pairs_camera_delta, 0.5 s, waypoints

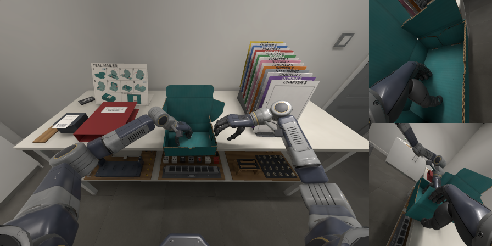R 181 60 572, -42 66 62, -90 -36 -22, 55, tips 15 11 125, 21 81 125, 4 82 125, -12 83 121, -28 85 109. L -5 92 675, 1 76 65, -79 41 -46, 60, tips 22 -7 124, 21 -83 125, 4 -81 125, -12 -85 121, -28 -87 109. Base. Head 0 41. Camera 1330, 0 -75 -66

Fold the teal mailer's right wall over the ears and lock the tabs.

R: position x=-39 y=+23 z=+21 rotation rx=-0.1 ry=-0.1 rz=+0.0 grip=+1 thumb thumb_x=+0 thumb_y=+0 thumb_z=+0 index index_x=+1 index_y=+3 index_z=+0 middle middle_x=+0 middle_y=+1 middle_z=+0 ring ring_x=+0 ring_y=+0 ring_z=+0 | L: position x=-4 y=+10 z=+10 rotation rx=+0.1 ry=-0.3 rz=+0.1 grip=-1 thumb thumb_x=-7 thumb_y=-2 thumb_z=+1 index index_x=+0 index_y=+0 index_z=+0 middle middle_x=+0 middle_y=-2 middle_z=+0 ring ring_x=+0 ring_y=+0 ring_z=+0 little little_x=+0 little_y=+0 little_z=+0 | base forward=+0 left=+0 turn_left=+0.0
